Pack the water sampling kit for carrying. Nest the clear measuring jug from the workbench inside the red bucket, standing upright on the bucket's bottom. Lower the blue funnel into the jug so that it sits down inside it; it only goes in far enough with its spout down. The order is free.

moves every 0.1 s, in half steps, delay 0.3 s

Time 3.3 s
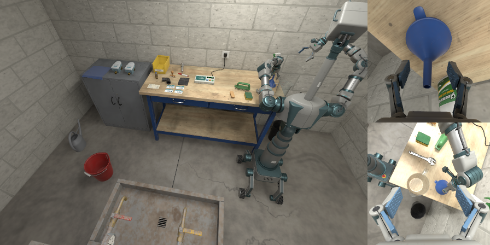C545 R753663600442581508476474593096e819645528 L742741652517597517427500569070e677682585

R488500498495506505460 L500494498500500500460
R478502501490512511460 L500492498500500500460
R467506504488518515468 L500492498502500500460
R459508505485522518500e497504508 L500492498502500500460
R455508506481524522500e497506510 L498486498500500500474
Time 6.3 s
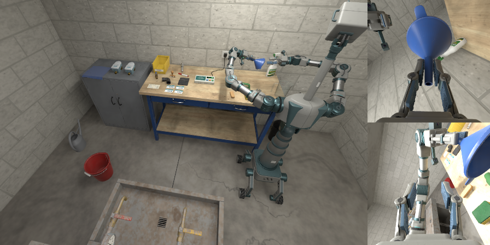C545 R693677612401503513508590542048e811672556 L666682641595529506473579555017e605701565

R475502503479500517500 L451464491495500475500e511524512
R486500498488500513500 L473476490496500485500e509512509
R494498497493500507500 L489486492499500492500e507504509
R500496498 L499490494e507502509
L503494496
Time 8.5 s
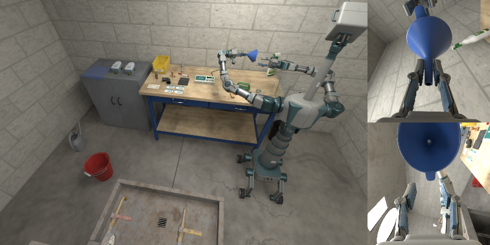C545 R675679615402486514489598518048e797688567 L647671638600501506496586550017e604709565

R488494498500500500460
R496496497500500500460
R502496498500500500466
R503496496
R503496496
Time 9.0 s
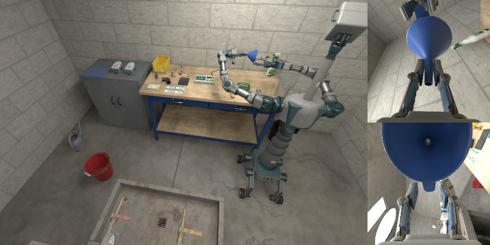C545 R666678616402486513489598518025e790688568 L647671638600501506496586550017e604709565

hold
hold
L503496496500500500540
L503496496500500500540
L503496496500500500540
L503496496500500500540
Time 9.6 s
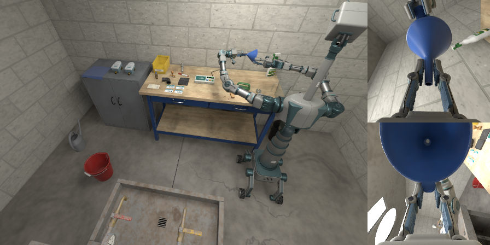C545 R666678617402486513489598518021e790687568 L647671638600501506496586550017e604709565

L503496496500500500540
L503498494500500500527
hold
L503496496
hold
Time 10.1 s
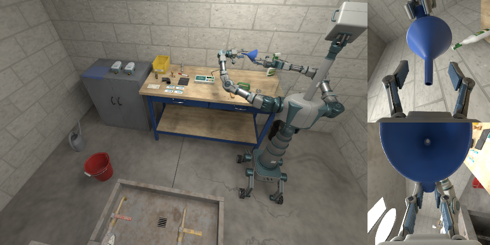C545 R666678617402486513489598518021e790687568 L647671638600501506496587550091e604709565

L499496496
L486496496e512500514
L466494495e516496516
R505498497498502500500 L456494494500500502500
R511500495492506497500 L457490488501500506500
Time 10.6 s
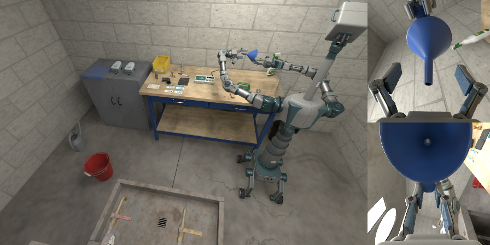C545 R666678617402486513489598518021e790687568 L646671638600501506496587550096e604709565

R519498495487512494500 L474490480503502510500
R529498494483516490500 L502490470502502512500
R535502493478518487500 L521490465502502514500
R537504493474520486500 L529492462502502516500
R539504495472522486500 L533492462504502517500
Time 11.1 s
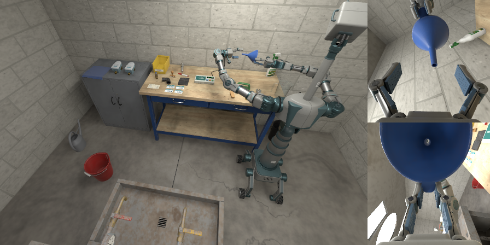C545 R668679616403491520493599511021e795685567 L636669636600506506492586551096e605705565

R539504495472522484500 L535492464504502517500
R537504493472522484500 L533492464504502517500
R537504493472522484500 L533492464504504517500
R535506493472522484500 L533492462502504516500
R535506493472522484500 L531492464502502516500
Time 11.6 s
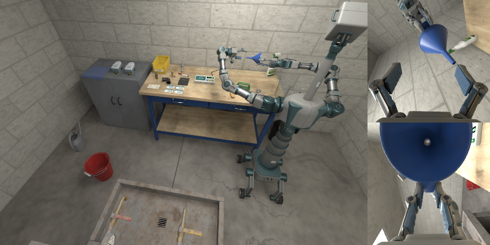C545 R678681616408511539506599486021e802669558 L644668627598521505480582553096e601706561

R536508491472522484500e400360375 L531492464504502517500e495486493
R540504491472524482500e366372359 L531492464504502517500
R542498492474526482500e364412372 L531490462502502516500
R540504491472524482500e378452401 L531492464502502516500
R541508494470524484500e406478433 L535492466504504517500
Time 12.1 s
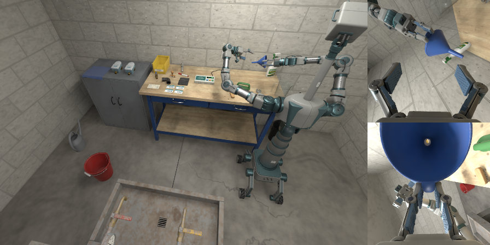C545 R688683615420534550513590459021e786637531 L652667618593536503469577556096e599703558

R541510494470522484500e452494467 L535492466504504517500
R541510494472522482500e489500494 L537492467502502516500e504482501
R543508494472524482500e499502506 L537492465502502518500
R543504494472524484500e495502507 L535490464504502517500
R542506492470524484500e487504508 L533492464504504517500
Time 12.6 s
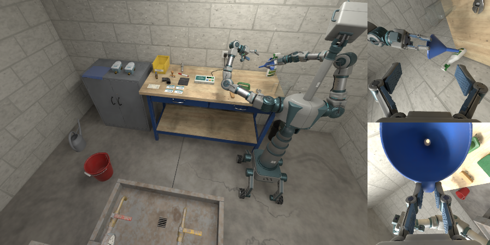C545 R698685613439558553514574434021e769630515 L660666609587549503459570559096e599699558

R540506491470524484500e481506509 L531492464502504516500
R538506491472524486500e482510514 L531492464502502516500
R538506491472524486500e489512521 L531492464502502516500
R540504491472522484500e494514529 L533492464502504516500
R542504492472522484500e499514536 L533492464504504517500
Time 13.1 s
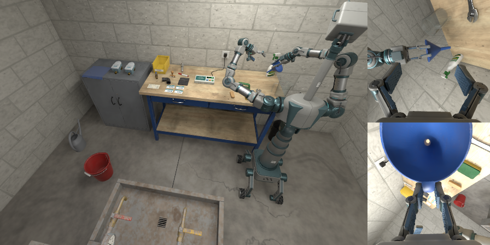C545 R709687612459579545506552415021e768630516 L669665600578563502449561561096e601694560

R540506491472524484500e501518540 L533492464504502517500
R540504491472524484500e504520545 L533490464502502516500
R540504491472522486500e505524549 L533492464502502516500
R540504491472522486500e507528551 L533492464502502516500
R540506489472522484500e507532553 L533492464502504516500
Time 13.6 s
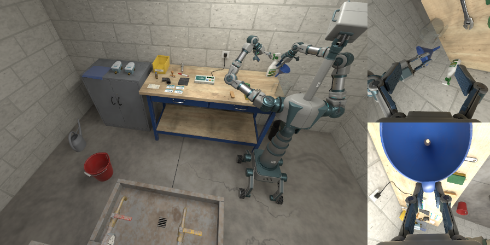C545 R719689610480594529492528404021e769633523 L677664591567574503442550564096e606688563

R536502491476520487500e507532551 L531492468502504514500
R529502492479518489500e504530545 L526494473502502512500
R521502493483512492500e501526536 L517494478501502508500
R513500494491506495500e500520528 L510494483501502504500
R507498495496504497500e500514518 L505496491502500502500
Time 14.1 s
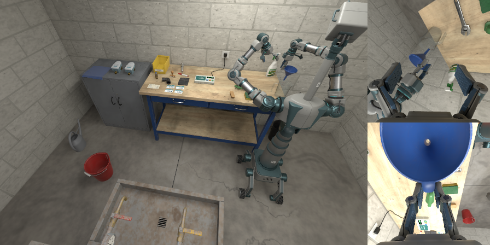C545 R729691608495600507475505403021e772640535 L685662583555583503436540566096e612681565

Re498510512
hold
hold
hold
hold
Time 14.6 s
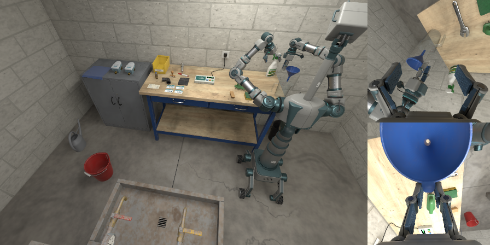C545 R731691608499600500470500405021e773642538 L686662580552585504435537567096e613680566

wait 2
R503508496
R502524498e508510515
R502548498500500498500e521516525 L502498498
R502570498e528524532 L502498498
R502584500e520524531
R502588500500502500500
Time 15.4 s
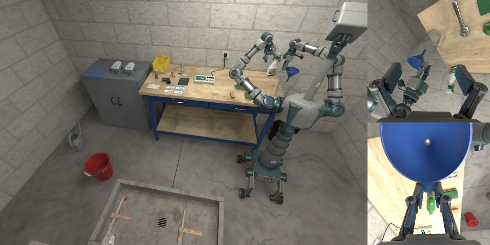C545 R731695608499600500470500405021e776643539 L686662580553585504435537567096e613680566

R500580498
R501568496
R503552496
R503538496
R503524496
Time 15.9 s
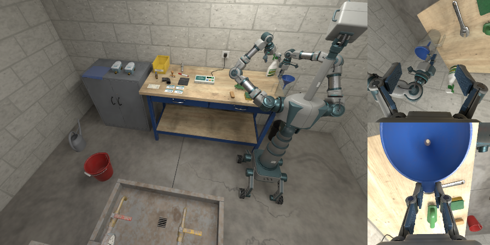C545 R731718608500600500469500405021e779647545 L686662581553585504435537567096e613680565

R503514496
R503506496
R502500498
hold
hold
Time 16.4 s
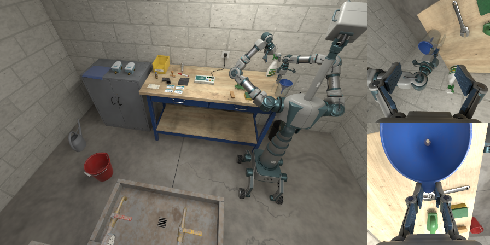C545 R731726608500600500469500405021e779649546 L686662580553585504435537567096e613680565

hold
R503498496500500500528
hold
hold
hold
hold
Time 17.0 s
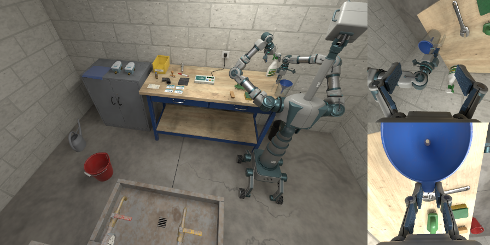C545 R731727608500600500469500405035e779649547 L686662581553585504435537567096e613680565

hold
R500496498
hold
R498498498
R494500499
R492504499
R492514499
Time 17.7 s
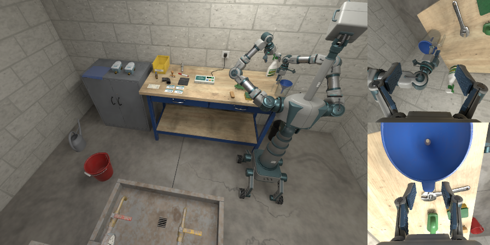C545 R731726608500600500469500405049e779649547 L686662581553585504435537567096e613680565

R494526499
R498536498
R503538496
R505530497
R505520497
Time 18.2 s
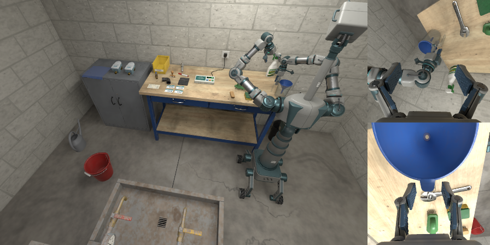C545 R728731608500600500469500405049e777652549 L686662580553585504435537567096e613680565

R505510497
hold
hold
hold
R503496496500500502460 L502508500500504502500
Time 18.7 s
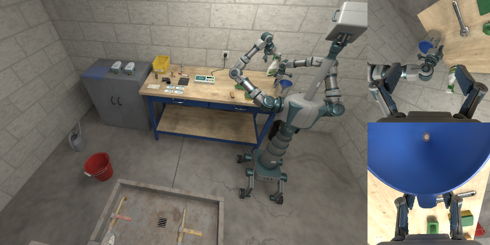C545 R729738608500600500469500405049e777653550 L686662581553585504435537567096e613680565

R503494496500500502460 L503522505499506504500
R502494498500500500460 L504544513501512506500
R502494498500500500465 L505564521503518508500
R500494498 L504582527505522511500
R500490498 L504592531504526513500
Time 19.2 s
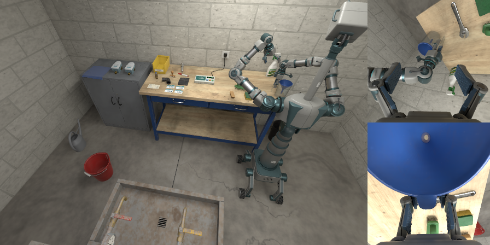C545 R729737608500600500469500405020e778653550 L687668582550586501438535570096e612683567

R503478496 L504596531504526515500
R503464496 L506598529504526515500e492538503
R503440496 L506598529504526515500e492526499
R503418496 L504596531504526515500e499530506
R503402496502494500500 L504596531506528515500e503540510
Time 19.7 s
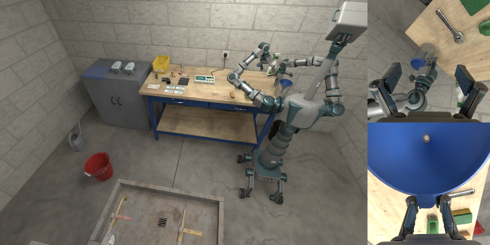C545 R729734608499600500469499405020e778652549 L688693591540591494452527584096e611695569

R501398494500488500500 L504596531506526513500e508542513
R499398494500484500500 L504590529504524513500e510540514
R497406495500480500500 L505578525503520510500e511532512
R497428494500482498500 L504558519503516508500
R499454494500488498500e498512514 L503536510503510506500
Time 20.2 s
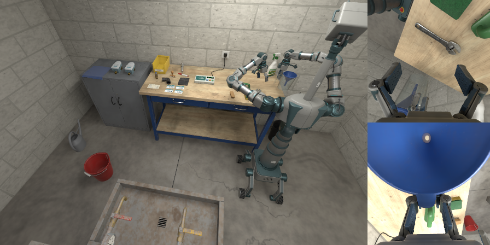C545 R729709608499600500476500403020e779646544 L688719600526596489472519594096e612704572

R501476496500494500500 L501516504
hold
hold
R503496496
hold
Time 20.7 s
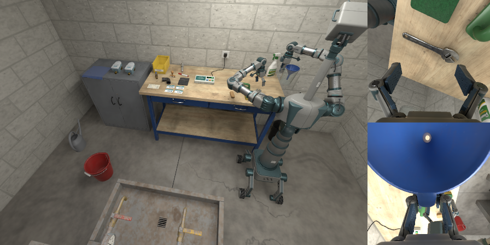C545 R728699608499600500486500401020e779647544 L689729604521597488479517596096e614707573

R503496496500500498500 L503496496
hold
B500502501
B500507503
B501514506
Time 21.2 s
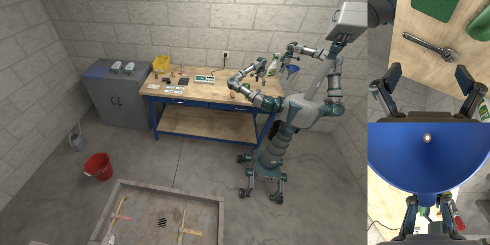C545 R728699608499600500486500401020e779647544 L689729603521597488479516596096e614707573

B502522509
B502531512
B502538515
B502544518
B503549521
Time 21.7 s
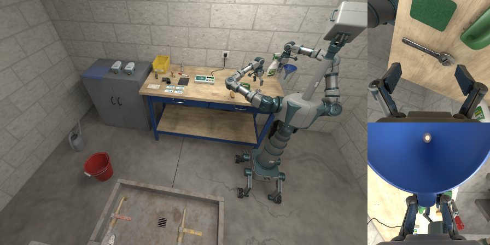C545 R718699610498600500489500401020e768647547 L679729604521597489476516596096e602707572

B503554522
B503559524
B503563526
B503567529
B503570529
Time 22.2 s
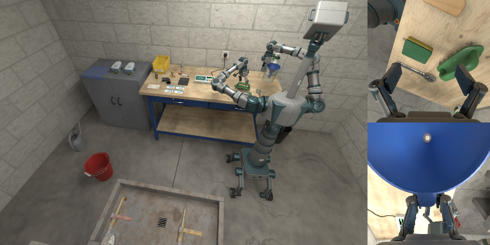C545 R680699614499600500496500400020e736647556 L641729606522597490469516594096e569707568

B503572530
B503573530
B503571530
B503571530
B503570529
